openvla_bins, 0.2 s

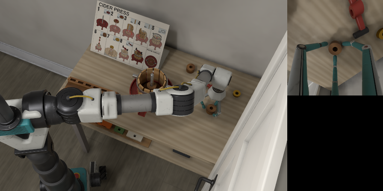R 350 67 1772, 1 50 87, 98 19 -11, 59, tips 0 -36 199, 31 18 199, -31 18 199. Base. Camera 1595, -1 -50 -87

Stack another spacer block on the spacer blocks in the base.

128 128 128 128 128 128 58 128 134 126 120 123 126 136 123 126 128 128 128
